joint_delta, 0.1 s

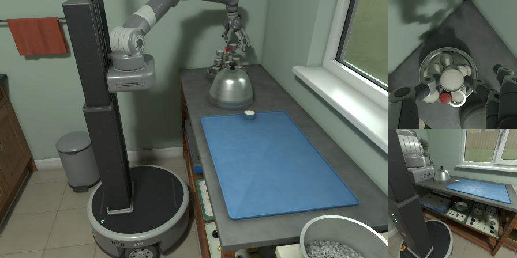R joints -57 64 -46 52 22 81 44, 663 493 987, 13 12 -98, 70 -72 0, 46, tips 0 -36 176, 30 95 177, 0 33 178, -30 94 176. Torso joints 782. Base. Camera 178 -1257 1508, 11 84 -54, 99 -14 -2

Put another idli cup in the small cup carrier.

R498503503509507486502485t500510497i500500500m500485496r500500500 B500500500
